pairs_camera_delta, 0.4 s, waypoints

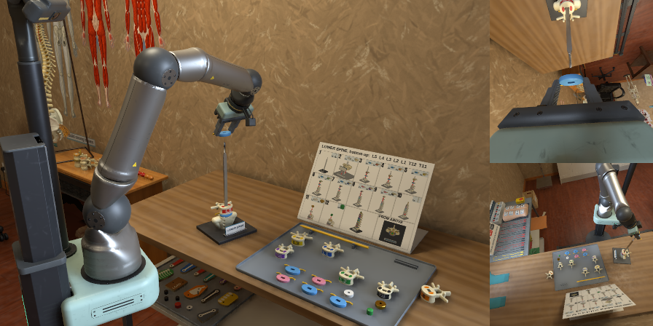R -67 -107 1469, -35 58 74, -81 20 -55, 45. Base. Camera 754, -1 -94 -33

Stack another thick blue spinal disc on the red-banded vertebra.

position x=+1 y=+142 z=+49 grip=-7 | base forward=+0 left=+0 turn_left=+0.0
